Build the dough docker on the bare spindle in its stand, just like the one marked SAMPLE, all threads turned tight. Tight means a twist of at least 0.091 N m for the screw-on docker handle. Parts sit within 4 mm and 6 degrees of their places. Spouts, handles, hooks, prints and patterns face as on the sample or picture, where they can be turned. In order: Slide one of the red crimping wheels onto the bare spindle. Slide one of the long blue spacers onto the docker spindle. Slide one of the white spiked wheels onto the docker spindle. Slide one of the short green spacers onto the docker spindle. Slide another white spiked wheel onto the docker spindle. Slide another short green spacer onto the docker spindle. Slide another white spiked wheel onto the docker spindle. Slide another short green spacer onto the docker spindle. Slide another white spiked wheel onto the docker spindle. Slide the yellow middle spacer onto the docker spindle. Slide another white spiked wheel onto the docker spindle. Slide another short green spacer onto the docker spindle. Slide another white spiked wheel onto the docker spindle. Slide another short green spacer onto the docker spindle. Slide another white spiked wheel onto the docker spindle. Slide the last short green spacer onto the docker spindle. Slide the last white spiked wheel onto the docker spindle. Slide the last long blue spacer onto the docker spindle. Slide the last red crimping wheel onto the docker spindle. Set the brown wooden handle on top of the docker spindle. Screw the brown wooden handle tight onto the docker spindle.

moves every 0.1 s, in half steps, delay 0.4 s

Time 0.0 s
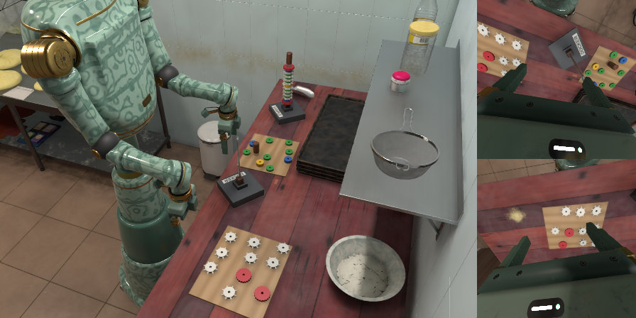C542 R447754459500600499528500596110e385701499 L482749554500600500528500596110e423698597

hold
Le511500515
Le530496538
Le546492553
Le553486556
L499500502e556480556
Le560474551
Le560468547
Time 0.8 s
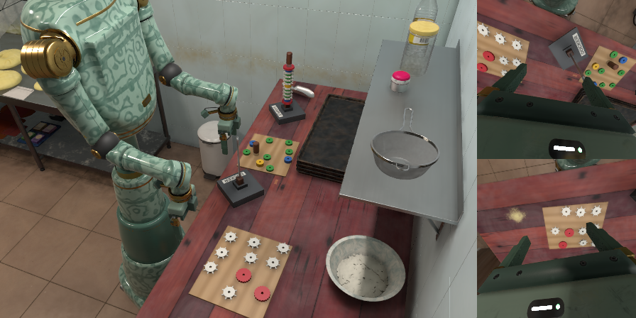C542 R447754459500600499528500596110e385701499 L482749554501600500528500596110e429697603

Le560462539
L499500502e559458534
Le558454528
Le557450523
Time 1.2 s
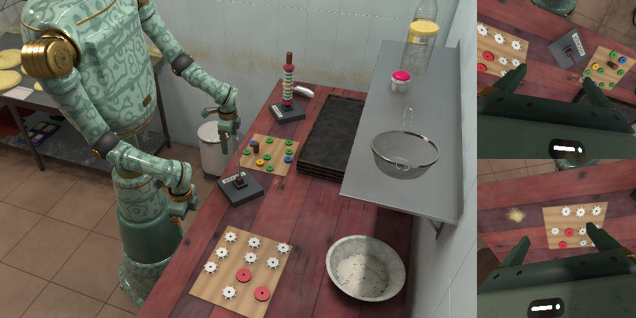C542 R447754459500600499528500596110e385701499 L482749554501600500528500596110e440692614

Le556448514
L499498502499500502460e551448511
L501482503501504503460e538458509
L504464505501508503460e525470510
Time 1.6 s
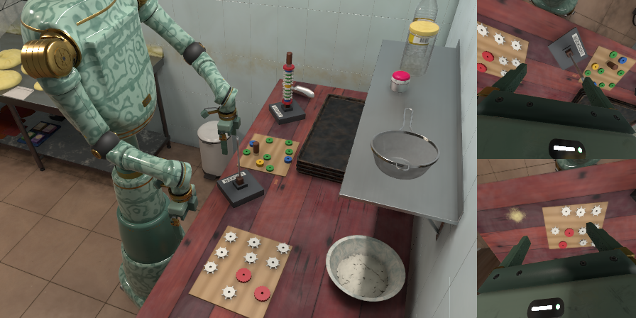C542 R447754459500600499528500596110e385701499 L482749554501600500528500596110e452683619

L507452507501518506477
L510450510503528507500
L514454512503536507500
L517460514504538508500
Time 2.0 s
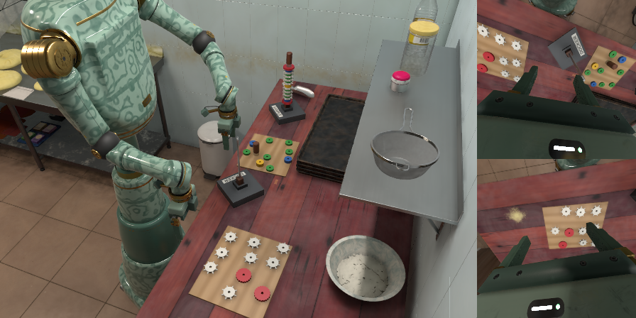C542 R447754459500600499528500596110e385701499 L482747554500600500529500596060e460676621

L519466515506538509500
L517470514506540509500
L517474514505540506500
L517474514505540506500
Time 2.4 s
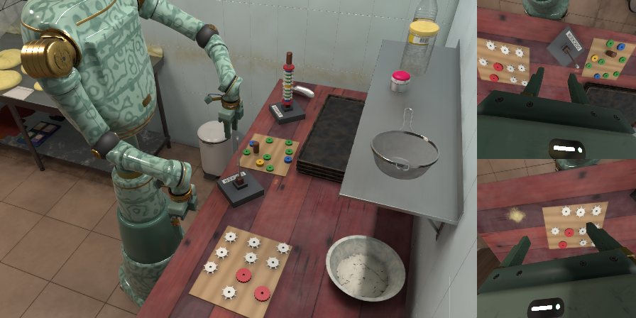C542 R447754459500600499528500596110e385701499 L485737557496600502549500587047e463670623

L517476514507538507500
L517476514508538506500
L518476513509540504500
L520476514509540504500
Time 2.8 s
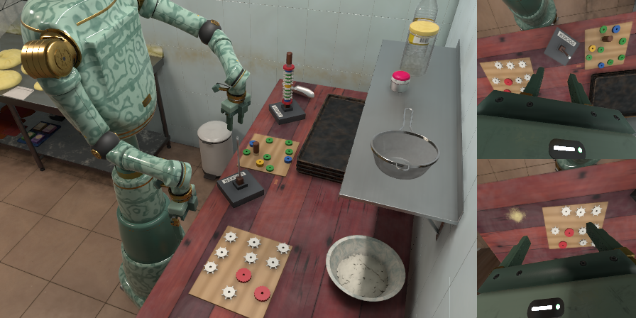C542 R447754459500600499528500596110e385701499 L489730560492599509574500567047e467665622

L517478514509538504500
L517478514508538503500
L518478513508540503500
L518476513509540501500
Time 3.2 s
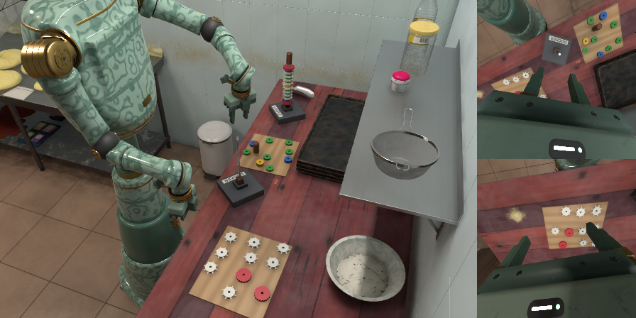C542 R447754459500600499528500596110e385701499 L492726562492598516588500547047e469662620

L518478513509540501500
L518478513509538501500
L519476511510538500500
L518476513510540500500
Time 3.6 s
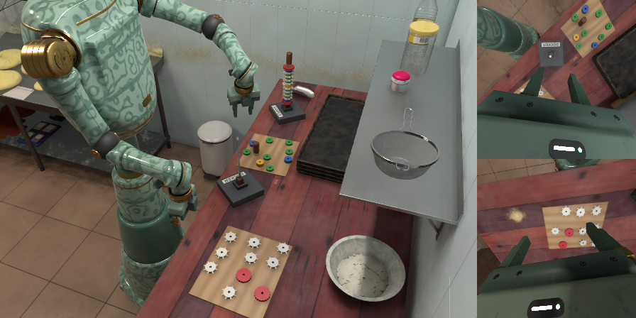C542 R447754459500600499528500596110e385701499 L496721565495597523598500520047e470659618

L516478511510540500500
L516478511508538498500
L519478511509538497500
L519478511509540497500
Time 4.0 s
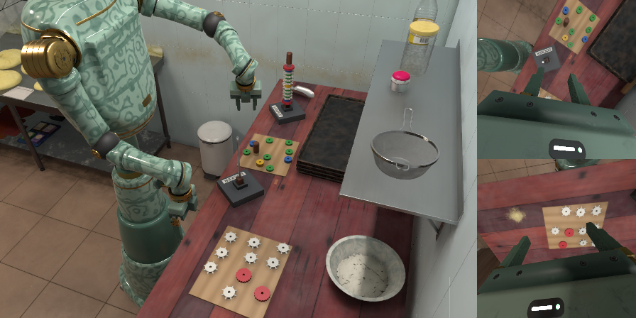C542 R447754459500600499528500596110e385701499 L500717567503595530600500492047e472657618

L518478510508540496500e498502513
L518476510508540496500e496502519
L516478511508538496500e496502519
L515478510506538495500
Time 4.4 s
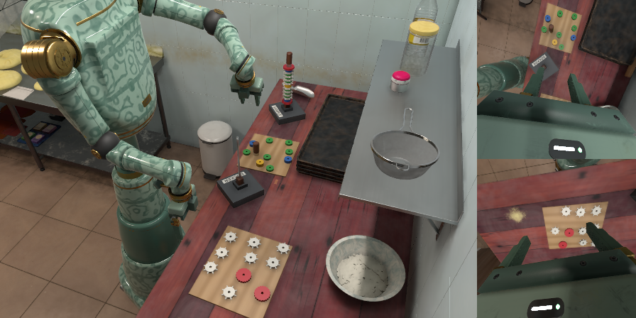C542 R447754459500600499528500596110e385701499 L504712570513593535593500464047e472655618

L515478510507540493500
L518476510507540493500
L518478510506538495500
L516478509505538493500
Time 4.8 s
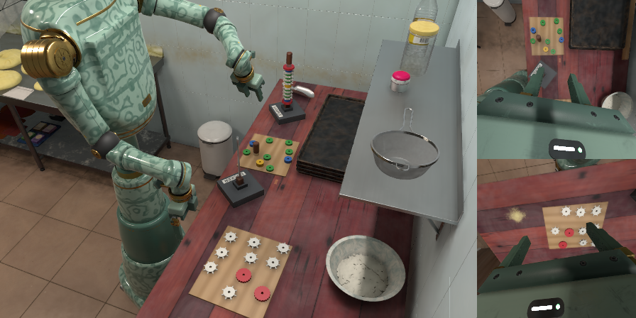C542 R447754459500600499528500596110e385701499 L508708572526590534580500439047e472655622

L516478509504540491500
L516478509504540491500
L515478510503540492500
L515478510503538492500
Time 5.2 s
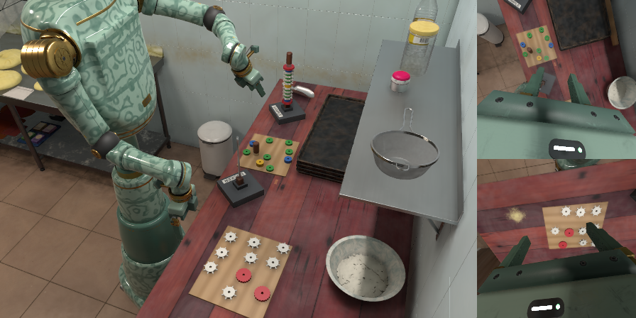C542 R447754459500600499528500596110e385701499 L512702574541587528556500417047e471655629

L516478509503538492500
L516478509501540491500
L516478509501540491500
L513478509501540491500
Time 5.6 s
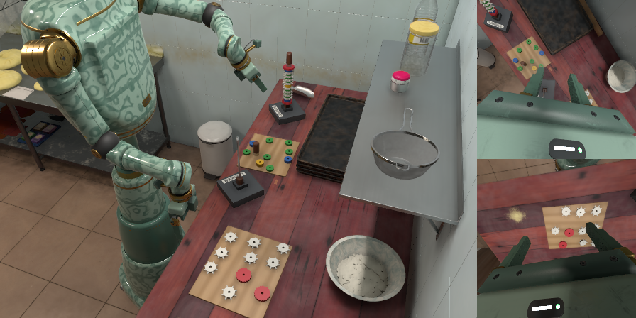C542 R447754459500600499528500596110e385701499 L515698576551584518534500406047e470655635

L513478509500540490500
L513478509500540490500
L515478510498540492500
L513478509497540491500
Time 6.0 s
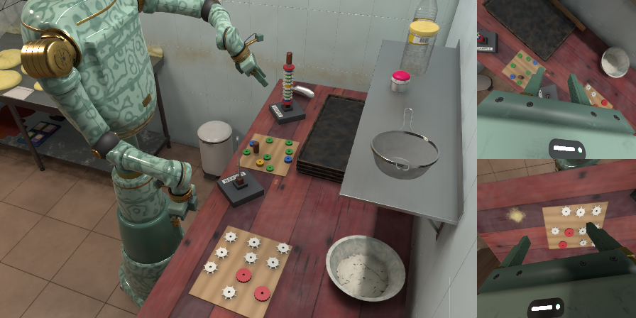C542 R447754459500600499528500596110e385701499 L518694577560580504506500400047e467653644

L513478509496538492500
L510480510496536492500
L507484507497524493500
L503494502499510497500
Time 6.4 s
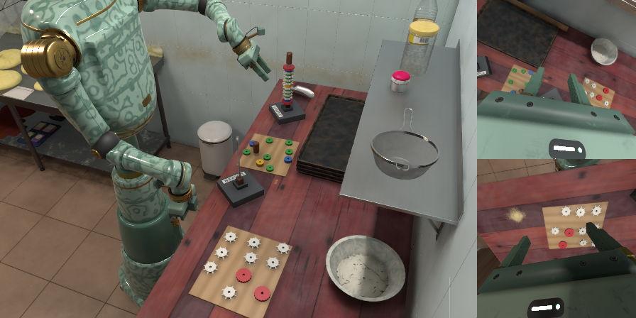C542 R447754459500600499528500596110e385701499 L522689580564575483474500403047e461648657

hold
hold
L503494502498510499500
L505488506498518496500
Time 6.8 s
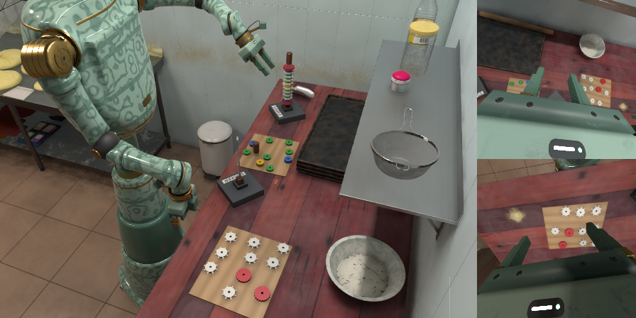C542 R447754459500600499528500596110e385701499 L523686581563572471458500409047e458646662

R499498502 L504488508498516496500
L502494504498510496500
L502496501498506499500
hold
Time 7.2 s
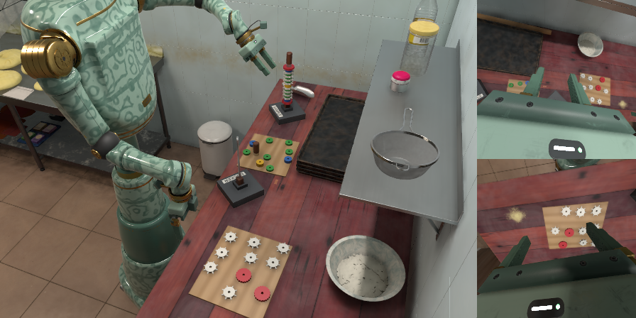C542 R447754459500600499528500596110e385701499 L524685581561572468454500411047e458645663

hold
hold
hold
hold
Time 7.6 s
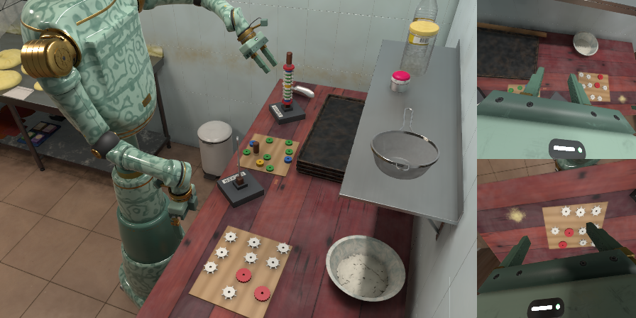C542 R447754459500600499528500596110e385701499 L524684582560571463448500415047e456644665

L498500499
L497500498
hold
hold
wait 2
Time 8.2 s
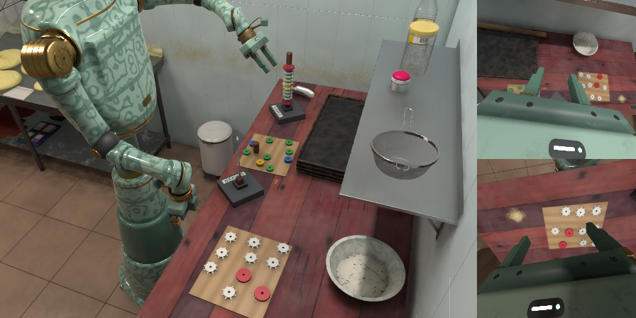C542 R447754459500600499528500596110e385701499 L524684582560571463448500415047e456644665

R498500496497496501500
R496498492496492502500
R495498487493486503500
R492498480491480503500
R491498474488474504500e495502494
R489496466485466507500e494502491
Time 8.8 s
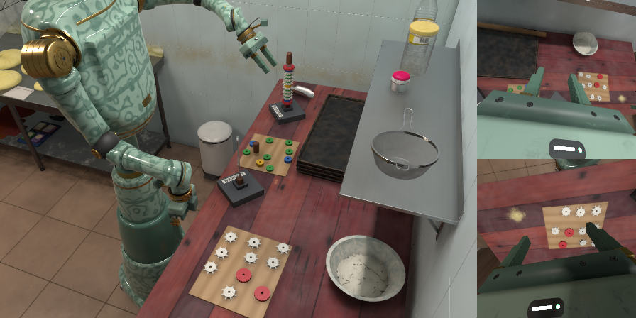C542 R447754459500600498526502596110e385701498 L524684582560571463448500415047e456644665

R487494462482460509500e492502487
R486492456479456512500e488502482
R486488454478450514500e486502481
R486486447476444520500e486502478
